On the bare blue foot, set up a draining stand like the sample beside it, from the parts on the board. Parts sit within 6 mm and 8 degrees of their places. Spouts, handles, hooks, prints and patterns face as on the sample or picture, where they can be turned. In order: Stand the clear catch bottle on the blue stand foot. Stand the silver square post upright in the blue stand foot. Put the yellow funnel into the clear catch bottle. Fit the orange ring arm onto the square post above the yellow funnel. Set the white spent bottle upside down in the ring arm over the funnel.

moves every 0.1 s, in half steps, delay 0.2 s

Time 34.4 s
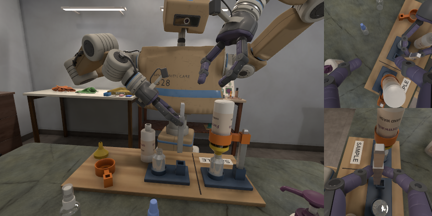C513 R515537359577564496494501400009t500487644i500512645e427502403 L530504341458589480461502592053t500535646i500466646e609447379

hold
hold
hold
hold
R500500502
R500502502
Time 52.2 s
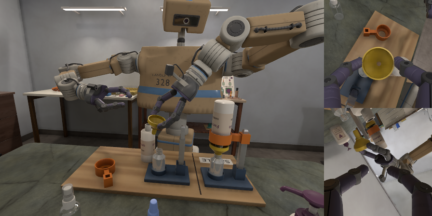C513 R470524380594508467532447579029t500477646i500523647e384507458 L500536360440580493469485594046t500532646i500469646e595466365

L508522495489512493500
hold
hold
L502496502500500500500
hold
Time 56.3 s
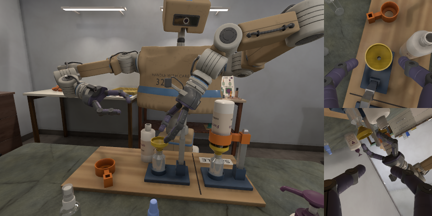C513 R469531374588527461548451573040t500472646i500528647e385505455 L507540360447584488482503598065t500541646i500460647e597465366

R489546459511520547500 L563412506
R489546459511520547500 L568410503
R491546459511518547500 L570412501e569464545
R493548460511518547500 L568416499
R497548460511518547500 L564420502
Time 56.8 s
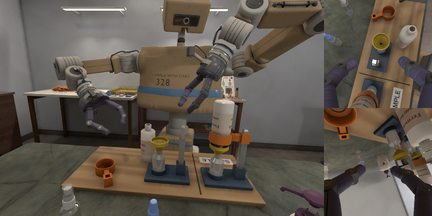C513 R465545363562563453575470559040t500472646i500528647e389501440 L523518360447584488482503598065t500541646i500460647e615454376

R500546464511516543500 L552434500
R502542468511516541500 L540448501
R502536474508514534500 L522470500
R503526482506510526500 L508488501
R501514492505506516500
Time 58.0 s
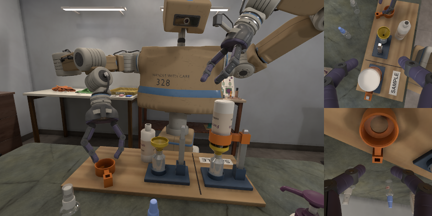C513 R463560352521587455590500544040t500472646i500528647e406496415 L535503360447584488482502598065t500541646i500460647e625451384

R504514496
R504520494
R505528490
R507532487498500498500e512516493
R507532487
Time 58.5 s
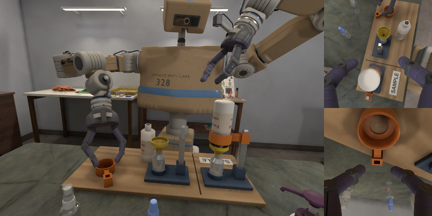C513 R464564351521587456590500543040t500472646i500528647e408499414 L535504360447584488482502598065t500541646i500460647e625451384

R505528488t500505500i500495500
R505524490
R504518494t500505500i500495500
R502510498t500505500i500495500
Rt500502499i500496499
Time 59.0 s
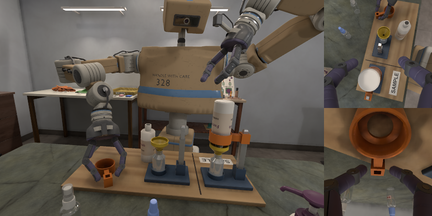C513 R466572347522587455590500544032t500476646i500524647e410503413 L535503360447584488482502598065t500541646i500460647e625451384

Rt500508497i500488496
Rt500502500i500497499
Rt500506499i500492498
Rt500511496i500484494
Rt500515494i500478491
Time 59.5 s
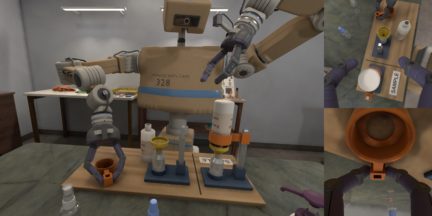C513 R466573347522587455590500544020t500481645i500518645e410503413 L535503360447584488482502598065t500541646i500460647e625451384

hold
Rt500515494i500478490
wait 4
R500496502
hold
hold
R500490502
R500482504
R504464504500498500500
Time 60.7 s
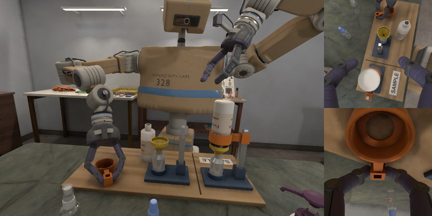C513 R466573347522587455590500544017t500483645i500516645e410503413 L535504360447584488482502598065t500541646i500460647e625451384

R510448503500496500500
R521426507502486502500
R531412508504476504500
R541406509504462504500
R553404512504450504500
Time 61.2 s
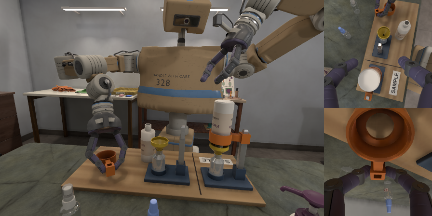C513 R469560347524587457587500550017t500483645i500516645e411494411 L535503360447584488482502598065t500541646i500460647e625451384

R563412516504440504500e541422479
R573420517504436502500e553422478
R581430516502436500500
R589440518502436496500
R594452520500442494500
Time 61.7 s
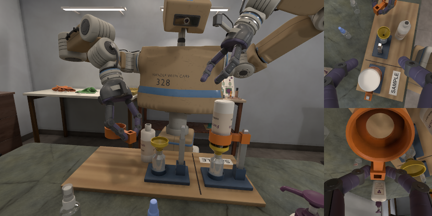C513 R485538351539589476553500585017t500483645i500516645e423476405 L535504360447584488482502598065t500541646i500460647e625451384

R594464522498450494500
R586480522498462494500
R575490519498474494500
R559500516500486496500
R539504511
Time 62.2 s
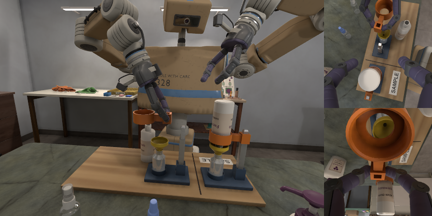C513 R509529356549587495511499599017t500483645i500516645e441471401 L535504360447584488482502598065t500541646i500460647e625451384

R521502509
hold
R498498504
hold
hold
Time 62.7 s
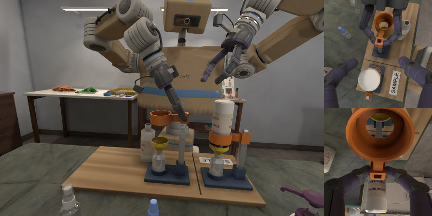C513 R517530357550586497507499600017t500483645i500516645e444471400 L535504360447584488482502598065t500541646i500460647e625451384

hold
hold
R496498504
hold
hold
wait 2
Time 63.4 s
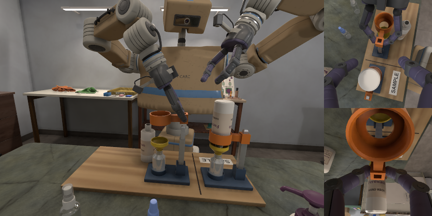C513 R517530357550586497508499600017t500483645i500516645e444472400 L535504360447584488482502598065t500541646i500460647e625451384

R498500502498500502500
R498504504498500506500
R498506504498500506500
R498506504498502506500
R498508504
R498510504
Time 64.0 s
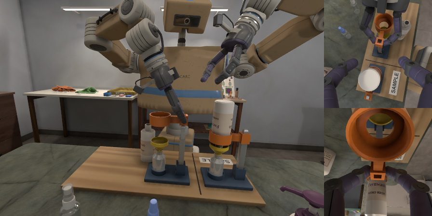C513 R517532357547588496508501600017t500483645i500516645e446471400 L535504360447584488482502598065t500541646i500460647e625451384

R498510504
R498508502
R498508502
R498510504
R498510504
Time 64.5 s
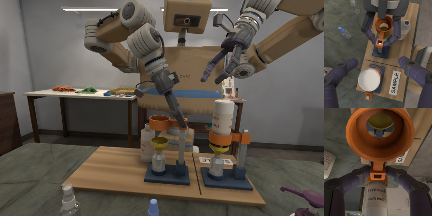C513 R517535357546589495508501600017t500483645i500516645e446473399 L535504360447584488482502598065t500541646i500460647e625451384

R498510504
R498508502
R498508502t500516493i500479491
R498508504
R498510504
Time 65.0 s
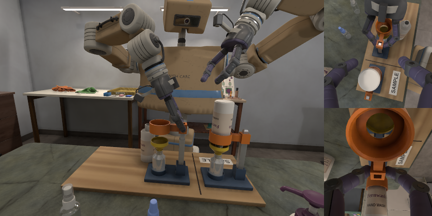C513 R516538357546588495508501600016t500483645i500516645e445475399 L535504360447584488482502598065t500541646i500460647e625451384

R498510502
R498510502
R498508504
R498508504
R498506502
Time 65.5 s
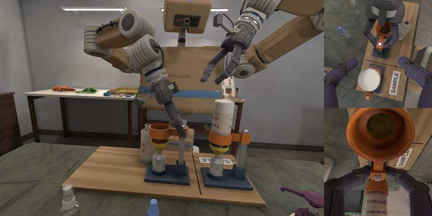C513 R516541357546589495508501600016t500483645i500516645e445477398 L535504360447584488482502598065t500541646i500460647e625451384

hold
R500500504
hold
hold
hold
Rt500508497i500489496
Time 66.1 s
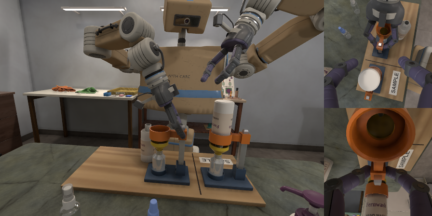C513 R517542357546588495508501600017t500483645i500517645e445478398 L535504360447584488482502598065t500541646i500460647e625451384

Rt500499500i500499500
Rt500498500i500502500
Rt500496500i500504500
Rt500492500i500509500
Rt500491501i500510501
Rt500494501i500507501
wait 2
